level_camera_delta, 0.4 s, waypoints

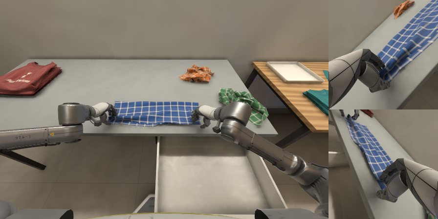R 182 544 381, -5 100 8, -58 -10 81, 37, tips 14 24 134, 25 77 135, 7 76 136, -12 77 132. L -290 544 407, 3 99 10, -28 10 -96, 36, tips 14 -25 134, 25 -77 135, 7 -77 135, -11 -77 131. Base. Head 0 49. Camera 1367, 0 75 66, 100 0 0

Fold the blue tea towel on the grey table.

R504500495500500500499t500500501i500500500m500500500r500501500 L499500494500500500501t500500500i501500500m500500500r500499500 B500500500 E500500
